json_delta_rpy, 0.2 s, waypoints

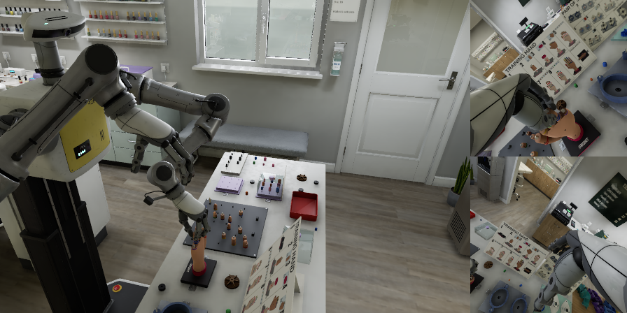R 515 -260 572, 0 0 -100, 100 0 0, 104, tips 9 -10 133, 25 112 135, 7 113 135, -11 113 131. L 493 -48 191, 5 3 -100, -98 18 -4, 9, tips 16 -36 134, 26 -59 135, 6 -64 135, -11 -45 64. Base. Camera 811 -812 951, -20 85 -49, 97 24 1

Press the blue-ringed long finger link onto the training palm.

{"right": {"position": {"x": -0.2, "y": 0.0, "z": 0.1}, "rotation": {"roll": 0.0, "pitch": -0.1, "yaw": 0.0}}, "left": {"position": {"x": 0.2, "y": 0.0, "z": -0.8}, "grip": 0.00, "thumb": {"thumb_x": -1.1, "thumb_y": -16.7, "thumb_z": -5.0}, "index": {"index_x": -1.9, "index_y": 6.7, "index_z": -2.9}, "middle": {"middle_x": -0.1, "middle_y": 7.9, "middle_z": -4.0}, "ring": {"ring_x": 0.0, "ring_y": -1.0, "ring_z": -2.0}}, "base": {"forward": -0.1, "left": -0.1, "turn_left": 0.0}}
